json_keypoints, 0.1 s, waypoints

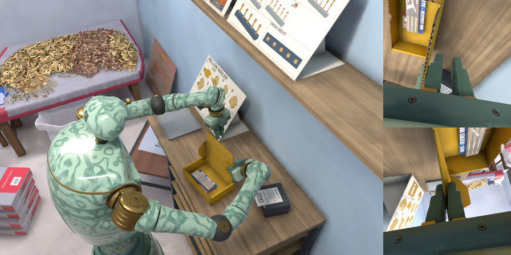R 555 -92 150, -15 75 -64, -98 -19 0, 5. L 570 26 250, 3 -16 -99, 98 20 0, 15. Base. Camera 21 -848 1346, 30 64 -71, 89 -46 -4
{"right": {"points": [573.3, -182.7, 227.1, 567.9, -89.9, 150.1, 543.0, -94.8, 150.1]}, "left": {"points": [566.1, 45.9, 368.1, 586.8, 29.8, 249.7, 552.8, 23.0, 249.8]}, "base": [0.0, 0.0, 0.000]}

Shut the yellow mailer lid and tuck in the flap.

{"right": {"points": [573.4, -183.0, 227.4, 565.7, -91.1, 150.0, 546.0, -94.9, 149.9]}, "left": {"points": [570.9, 13.0, 369.8, 590.0, 7.9, 250.2, 556.0, 1.1, 250.1]}, "base": [-0.1, 0.1, 0.000]}
